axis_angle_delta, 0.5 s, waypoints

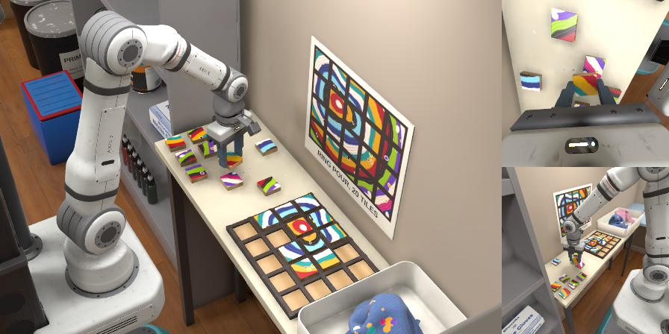R 452 107 862, 0 0 -100, -96 -28 0, 43. Camera -172 -1079 2057, 37 64 -68, 87 -50 0

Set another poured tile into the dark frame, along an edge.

position: 3.6 -13.6 0.5; rotation: -0.02 0.00 1.00 27.1; gripper: 3.5
